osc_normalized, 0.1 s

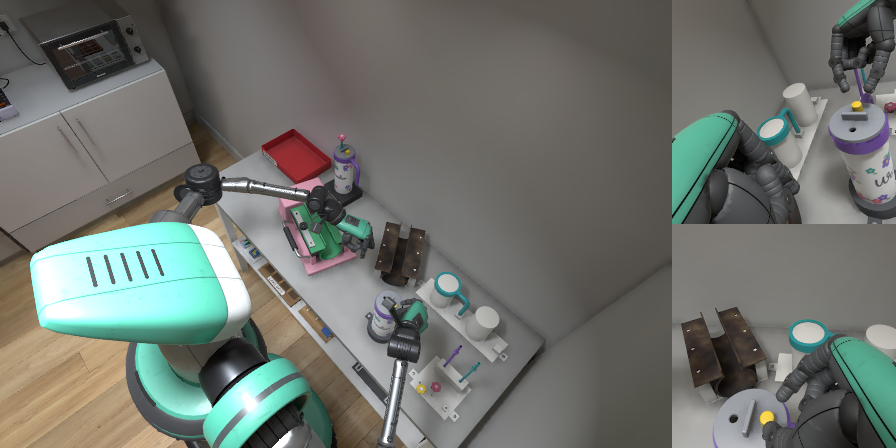R 467 -178 251, 12 60 -79, 98 -20 0, 9, tips 15 30 124, 16 65 125, 7 43 73, -10 40 66, -21 39 59. L 496 4 274, -6 -33 -94, -59 77 -24, 0, tips 21 -45 80, 17 -47 124, 6 -44 75, -10 -40 66, -23 -39 60. Base. Camera 33 -390 1265, 39 43 -81, 75 -66 1

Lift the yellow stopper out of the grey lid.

[-0.001, 0.022, -0.036, 0.000, 0.000, 0.000, 0.75, 0.000, 0.000, 0.000, 0.000, 0.000, 0.000, 0.000, 0.000, 0.000, 0.000, 0.000, 0.000, 0.000, 0.000, 0.000, 0.000, 0.000, 0.000, 0.000, 0.000, 0.000, 1.00, 0.000, 0.000, 0.000, 0.000, 0.000, 0.000, 0.000, 0.000, 0.000, 0.000, 0.000, 0.000, 0.000, 0.000, 0.000, 0.000, 0.000, 0.000]
